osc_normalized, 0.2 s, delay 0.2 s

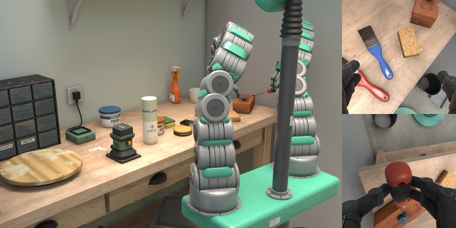R 511 -638 155, 10 23 -97, -7 97 23, 26, tips 0 -21 145, 12 21 146, -12 22 146. L 543 -282 160, 37 -42 -83, -68 -73 7, 124, tips 0 71 145, 12 -70 147, -12 -70 147. Camera -857 1030 681, 78 -55 -30, -58 -81 -1

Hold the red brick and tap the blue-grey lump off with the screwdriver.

[0.000, 0.000, 0.000, 0.000, 0.000, 0.000, 0.82, 0.000, 0.000, 0.000, 0.000, 0.000, 0.000, 0.000, 0.000, 0.000, 0.127, -0.323, -0.063, -0.033, -0.061, -0.082, -0.96, 0.000, 0.000, 0.000, 0.000, 0.000, 0.000, 0.000, 0.000, 0.000]
